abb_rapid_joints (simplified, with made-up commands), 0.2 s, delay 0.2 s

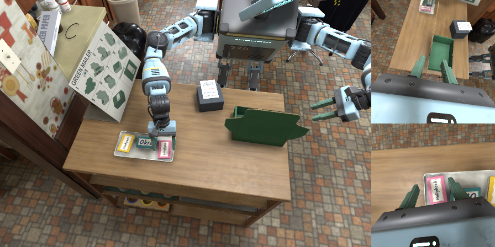R joints 135 38 -111 61 101 -59 10, 734 -341 936, 43 8 -90, 19 -98 1, 72. L joints 141 37 -89 56 138 -91 -63, 616 210 1149, -1 -71 -70, -100 2 -1, 40. Torso joints 356. Base. Camera 1161 -164 1879, -51 -9 -86, -16 99 -2
T_ROB_R: MoveAbsJ [134.6,38.1,-111.1,60.7,100.9,-59.4,10.1], v10, fine, tool0;
T_ROB_R: g_MoveTo 72.2;
T_ROB_L: MoveAbsJ [141.0,37.3,-88.6,56.2,138.4,-91.1,-63.1], v10, fine, tool0;
T_ROB_L: g_MoveTo 39.9;
Set_torso [355.7];
Set_base [0.0,0.0,0.0];

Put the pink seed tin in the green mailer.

T_ROB_R: MoveAbsJ [130.4,33.4,-110.7,52.2,102.8,-64.3,9.1], v200, fine, tool0;
T_ROB_L: MoveAbsJ [141.0,37.4,-88.6,56.5,138.3,-90.9,-63.0], v10, fine, tool0;
Set_base [0.0,-0.1,0.0];
